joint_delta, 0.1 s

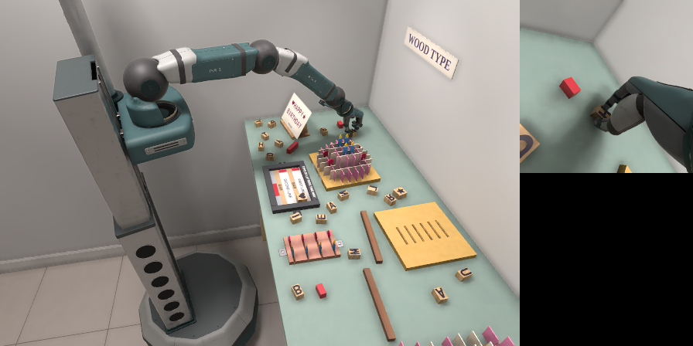R joints -3 86 47 8 -4, 807 51 20, 4 -4 -100, 99 11 4, 8, tips 16 31 124, 15 63 125, 7 44 68. Torso joints 817. Base. Camera 36 -879 824, 26 71 -66, 92 -39 -5

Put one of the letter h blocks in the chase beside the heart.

R495498505491406492t500504499i501496499m500500500 B500500500
